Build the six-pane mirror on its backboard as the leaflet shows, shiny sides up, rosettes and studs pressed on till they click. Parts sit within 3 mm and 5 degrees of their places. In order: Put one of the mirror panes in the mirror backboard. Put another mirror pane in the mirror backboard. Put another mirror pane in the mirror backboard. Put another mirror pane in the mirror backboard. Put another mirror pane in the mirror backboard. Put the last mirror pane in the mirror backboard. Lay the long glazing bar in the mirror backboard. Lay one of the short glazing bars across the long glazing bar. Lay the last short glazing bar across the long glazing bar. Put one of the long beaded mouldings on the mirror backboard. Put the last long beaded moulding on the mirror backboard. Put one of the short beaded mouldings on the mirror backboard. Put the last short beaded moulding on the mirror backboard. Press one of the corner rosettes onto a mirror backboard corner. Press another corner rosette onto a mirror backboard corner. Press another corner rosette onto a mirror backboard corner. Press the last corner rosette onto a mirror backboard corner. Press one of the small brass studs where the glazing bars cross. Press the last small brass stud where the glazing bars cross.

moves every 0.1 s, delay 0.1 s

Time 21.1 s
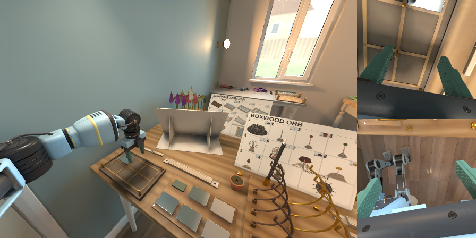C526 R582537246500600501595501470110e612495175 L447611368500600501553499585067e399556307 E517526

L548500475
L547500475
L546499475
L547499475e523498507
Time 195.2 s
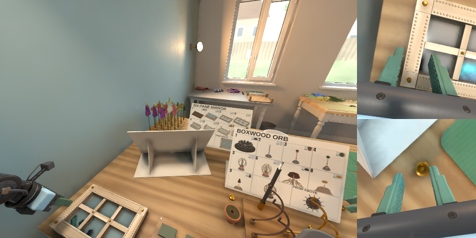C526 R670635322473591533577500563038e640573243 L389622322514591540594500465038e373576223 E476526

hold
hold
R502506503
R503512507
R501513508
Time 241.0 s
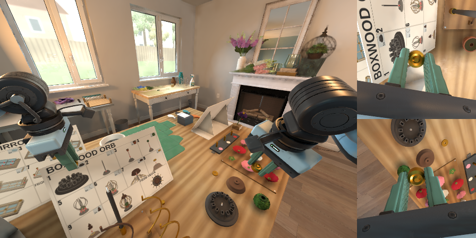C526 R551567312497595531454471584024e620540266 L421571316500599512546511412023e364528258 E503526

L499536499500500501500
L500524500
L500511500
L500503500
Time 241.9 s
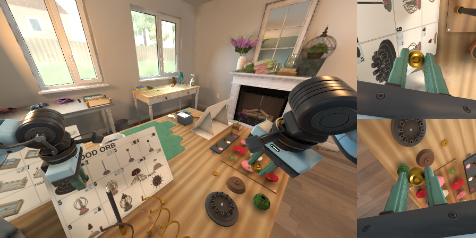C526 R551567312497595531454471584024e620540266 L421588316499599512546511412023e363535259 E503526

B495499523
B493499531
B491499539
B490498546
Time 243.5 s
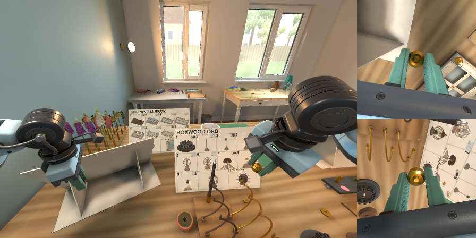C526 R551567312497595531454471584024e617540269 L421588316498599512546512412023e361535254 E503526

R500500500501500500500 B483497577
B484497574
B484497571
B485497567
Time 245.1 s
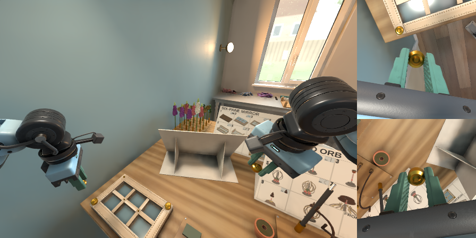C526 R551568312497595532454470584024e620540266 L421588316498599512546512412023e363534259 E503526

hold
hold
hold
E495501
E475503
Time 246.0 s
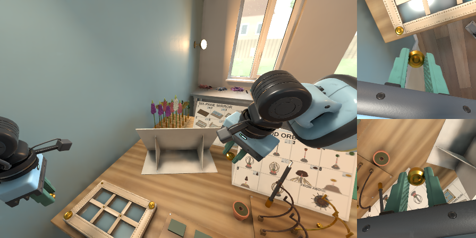C527 R532567321491595531438470573024e609539291 L404587298495599511563512423023e359534231 E491527

hold
hold
hold
hold
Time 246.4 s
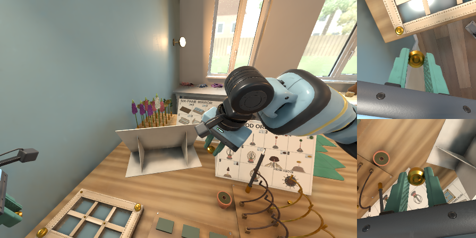C528 R522567324488595530431470566024e602539302 L397587289494599511571512430023e360534217 E485528

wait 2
R491507494499502500500
R481515488497504500500
R471521484496505500500
R466525481495506500500
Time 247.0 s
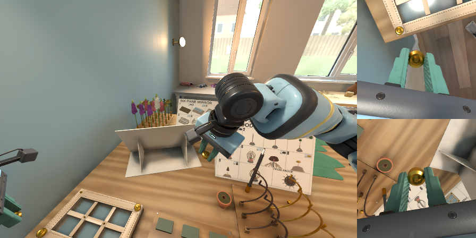C528 R516571321489596527434472570024e598540304 L397587289494599511571512430023e359534217 E485528

R464527479495506500500
R464526478495506501500
R464527478495507500500e463509511
R463527478495507500500e460509509
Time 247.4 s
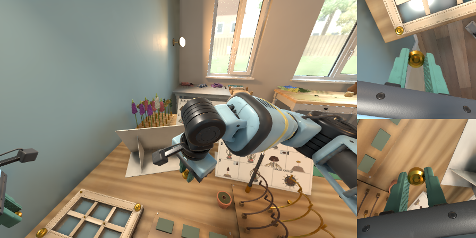C528 R498585310492598520442479579024e578544312 L397587289494599511571512430023e359534217 E485528

R463526479495507500500e458510506
R464527479495507500500
R464528478496507500500
R464527478496506500500
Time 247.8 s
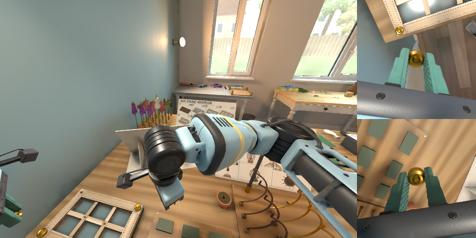C528 R484596302494599514450485585024e564549313 L397588289494599511571512430023e360534217 E485528

R463526478495506499500
R464526479495507499500
R464527479496507500500
R464527478496507500500
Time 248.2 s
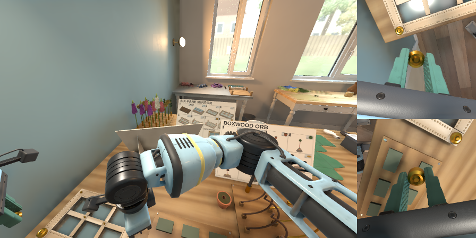C528 R466609292497600507460492591024e541558311 L397588289494599511571512430023e360534217 E485528

R463527478496507499500e461514486
R465525479496506499500
R472524483496505499500
R480524488497504499500
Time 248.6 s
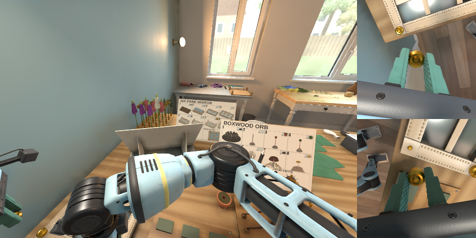C528 R451621283500600501469499595024e525565304 L397587289494599511571512430023e360534217 E485528

R490521494499502500500
R497517498
R500510500
hold
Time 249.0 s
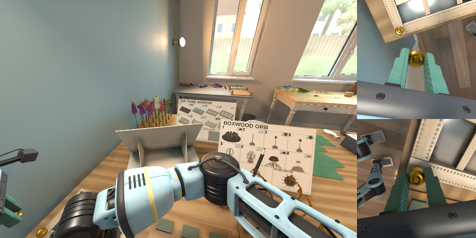C528 R448628281500600500471500596024e522569302 L397587289494599511571512430023e359534217 E485528

hold
R500500500
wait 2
R500505501
R500510501
R500511500
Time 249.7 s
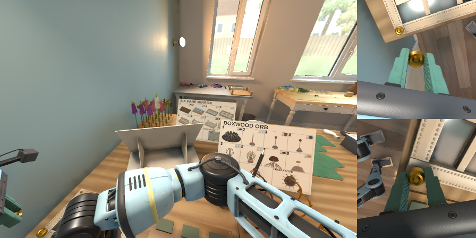C528 R448630282500600500471500596024e523571301 L397587289494599511571512430023e360534217 E485528

R500509500
R500507500
R500506500
R500504500
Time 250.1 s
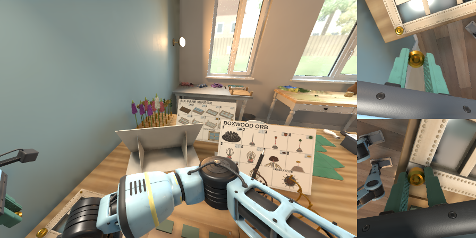C528 R448634282500600500471500596024e523572301 L397587289494599511571512430023e360534217 E485528

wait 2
R500506500
R500509500
R500510500
hold
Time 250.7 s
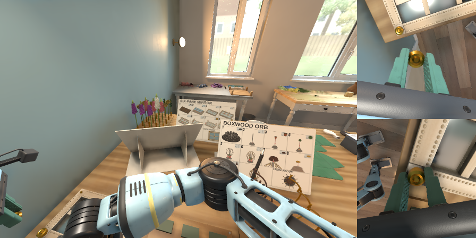C528 R448634282500600500471500596024e522573301 L397587289494599511571512430023e359534217 E485528

hold
hold
R500503500
R500499500
R500498500
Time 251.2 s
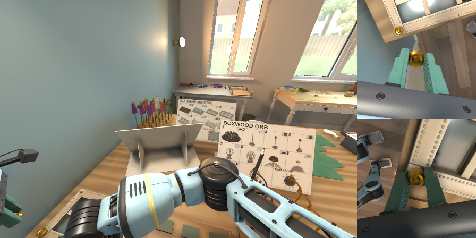C528 R448634282500600500471500596024e523573301 L397588289494599511571512430023e359534217 E485528

hold
hold
hold
R500499500500500500510 L498508509501500498500
R500498500500500500509 L496516519502500496500
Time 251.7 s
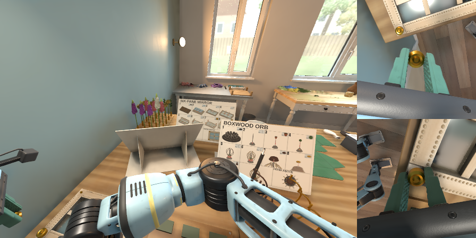C528 R448634281500600500471500596024e523573301 L397588289495599511571512430023e360534217 E485528

R500488500e500491503 L494524528503500494500
R502478501500502500500e501486505 L492528534504500493500
R509475505500506500500e508487508 L491530537504500493500
R517476508500510500500e518489511 L492530538504500493500
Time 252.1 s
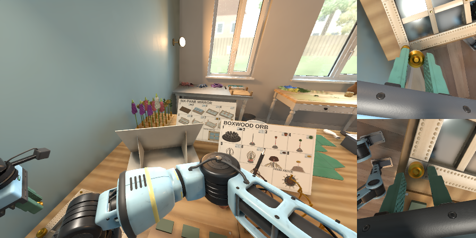C528 R450626282500600500475499597033e524568303 L394600304505599515572507431023e361539225 E485528

R525478512499514501500e526491514 L492530537505500493500
R529479514499518501500 L492530538505499492500
R531480515499519501500 L492530537504499492500
R531480515499519501500 L492529536504500493500
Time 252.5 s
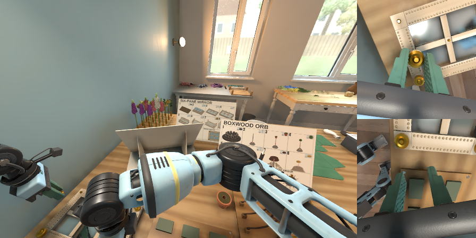C528 R460617287498600500496500600033e534565307 L390612318516597520573503431023e363544232 E485528

R531480515499519501500 L494528529504500494500
R531480515499519500500 L496525520503500496500
R531479515499519500500 L497521510
R530480515499519501500 L499517503
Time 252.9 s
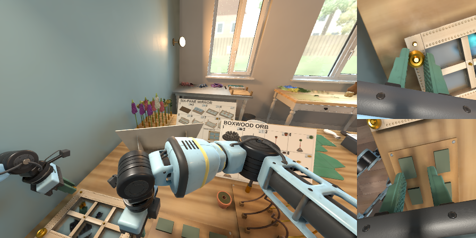C528 R474608294496600499526502597033e549562312 L388624329523594524573500431023e368552241 E485528

R531480515499519501500e534489503 L500510500
R531480515499518500500e532488501
R531479515499518500500e534489500
R530480514498519501500e533490498 Le500497501
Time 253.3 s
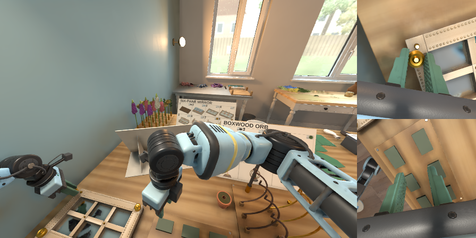C528 R488599300494600499552503585033e564558313 L388627330523594525573500431023e369555242 E485528

R530480515498519501500
R531480515499519500500
R531480515499519500500
R530479515498518501500
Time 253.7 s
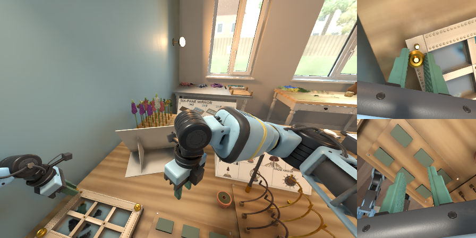C528 R502590307493600499575506566033e579554311 L388627330523594524573500431023e369554242 E485528

R530480515498518501500
R531480515498519500500
R531480515498519500500
R531480515498519501497
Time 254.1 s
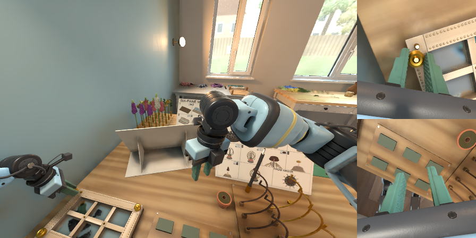C528 R517579314491600499592509539033e595549306 L388627330523594524573500431023e369554242 E485528

R532480514498519501500
R533482514498519501500e527491485
R535484513498519501500e528493483
R537486511497518502500e528495481
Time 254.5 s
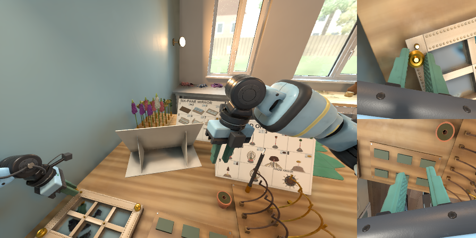C528 R532571320488599499599512510030e606546300 L388627330523594524573500431023e369554242 E485528

R540489510497518502500
R543491509497518502500
R545494508497518503500
R548496507496518504500
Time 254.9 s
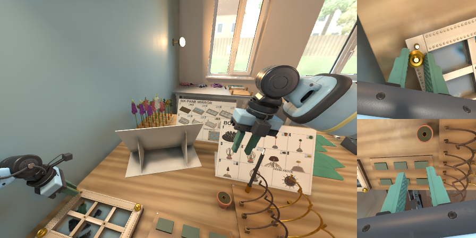C528 R551567324483599498597516482030e620546289 L388627330523594524573500431023e369554242 E485528

R551498505496518504500
R552500504496518504500
R552501503495518504500
R552501504495518504500
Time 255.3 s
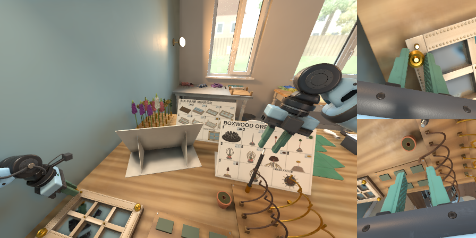C528 R571567326476597497588520458030e629547278 L388627330523594524573500431023e369554243 E485528

R553502504494517504500
R552503503494517504500
R550506503494518503500
R544511502494517503500
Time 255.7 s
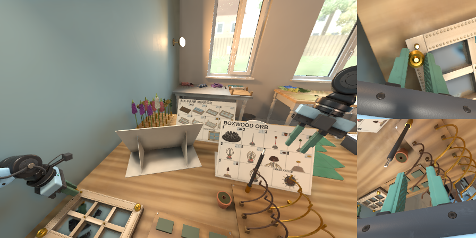C528 R594568327469595496572521434030e636547265 L388627330523594524573500431023e369554242 E485528

R539519501494517503500
R533526501494517503500
R526533499493517502500
R520540497493518502500
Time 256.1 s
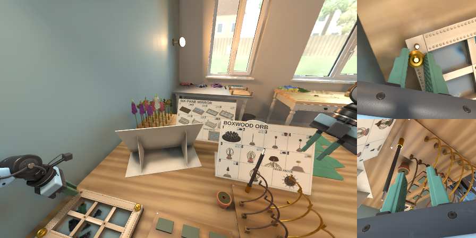C528 R611577328463593496551517416030e640548257 L388627330523594524573500431023e369554243 E485528

R512547496494517501500
R506552496495516501500e505502488
R501553495495515501500e503503492
R499553495495514501500e501502495
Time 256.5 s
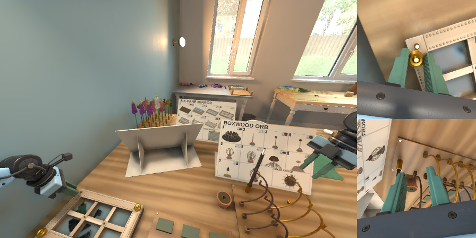C528 R615599326460591497527509404030e641548251 L388627330523594524573500431023e369554242 E485528

R499552495495514501500e500502500
R499550495495513501500e501504502
R499537496497510501500
R500525497498507500500
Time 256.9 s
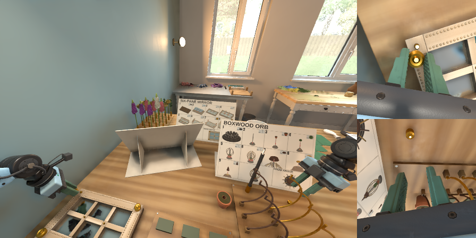C528 R615623324457590498506501400030e641549251 L388627330523594524573500431023e369554242 E485528

R500513499
hold
hold
hold
L503501504
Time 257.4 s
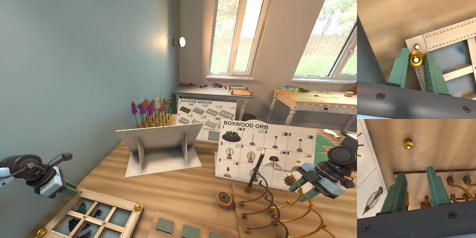C528 R615626323458591499503500400030e641550252 L388627330523594524573500431023e369554242 E485528

L507503507
R500500500 L507503507
L505502505
L503501503
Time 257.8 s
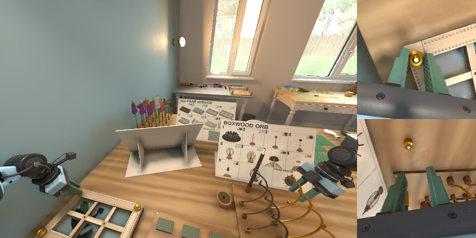C528 R615626323458591499503500400030e641550252 L390628332523594524573500431023e371555245 E485528

hold
L500504500
L500507500
L500509500
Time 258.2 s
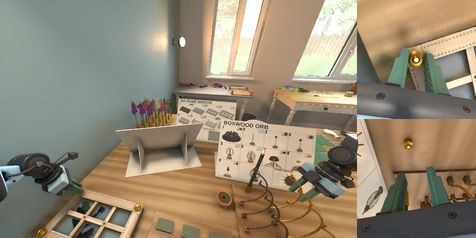C528 R615626323458591499503500400030e641550252 L391630333523594524573500431023e371556246 E485528

L500508500
L500505500
hold
L500504500500500500500
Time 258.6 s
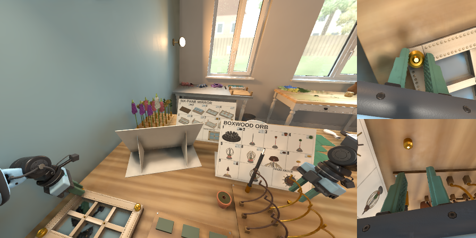C528 R615626323458591499503500400030e641550252 L391631333523594525573500431023e371557246 E485528

hold
hold
L500507500
L500510500
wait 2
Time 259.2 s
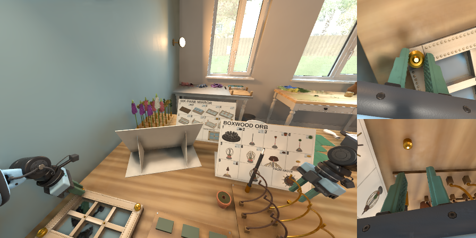C528 R615626324458591499503500400030e641550252 L391632333523594526573501431023e371557246 E485528

hold
L500506500
L500503500
L500500500
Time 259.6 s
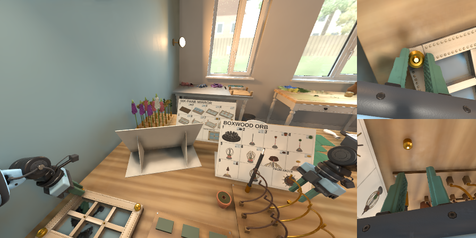C528 R615626323458591499503500400030e641550252 L391632333523594525573501431023e371557246 E485528

L500498500
hold
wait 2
R502501499500504500500 L500498500500500500510
R503502499500509500500 L500497500
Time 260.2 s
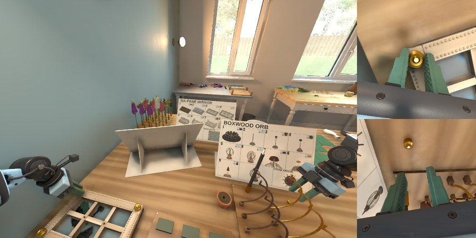C528 R615626323458591499503500400030e641550252 L391632333523594525573500431023e371557246 E485528

R504502498500512499500 L500489500
R505503497500515499500 L500481500500500500497
R506503497500516499500 L500479500
R505503498500516500500 L500482499
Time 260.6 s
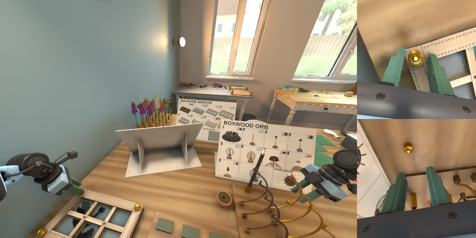C528 R617627322459591507482500402030e643547246 L391625333523594525573501431030e370554245 E485528

R505503498500516501500 L500490500
R505503498500516501500
R503506499500513501500e501499493 L500500500
R501509500500510501500e501502495
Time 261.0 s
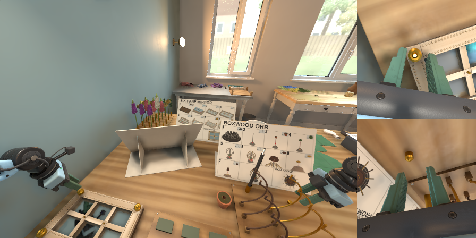C528 R619628322461591517459500409030e643546242 L391622333523594525573501431030e370552244 E485528

R497513502500506500500
R495514503
R496511502
hold
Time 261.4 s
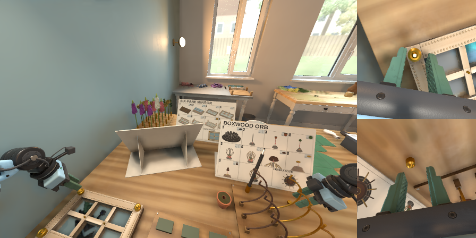C528 R618634322463591520453499412030e643547244 L391622333523594525573501431030e370553244 E485528

hold
hold
hold
R501506503
R501511506
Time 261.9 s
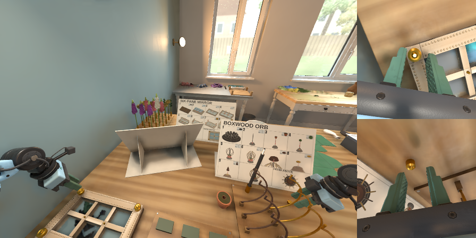C528 R618634323463591520453500412030e643547244 L391622333523594525573501431030e370552244 E485528

R499513506
R497512504
R496510503
R496508502
